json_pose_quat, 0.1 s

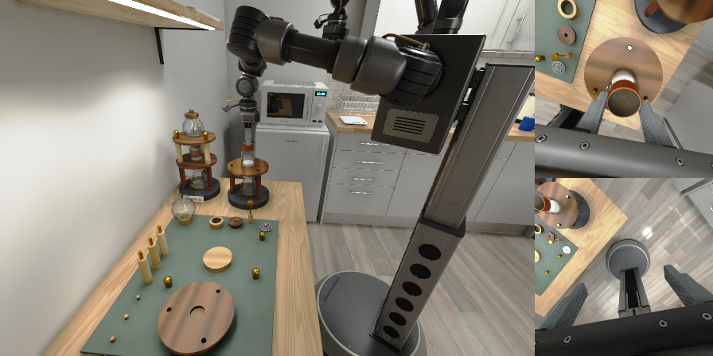R 385 -38 1327, 0 0 -100, 0 -100 0, 110. L 583 209 1040, 0 0 -100, 71 -71 0, 46. Base. Camera -37 895 1361, 53 -71 -47, -79 -61 3
{"right": {"position": [0.385, -0.038, 1.327], "rotation": [0.000, 1.000, 0.000, 0.000], "gripper": 0.110}, "left": {"position": [0.583, 0.209, 1.040], "rotation": [0.002, 0.924, 0.381, -0.001], "gripper": 0.046}, "base": [0.000, 0.000, 0.000]}

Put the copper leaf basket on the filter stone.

{"left": {"position": [0.582, 0.208, 1.031], "gripper": 0.042}}
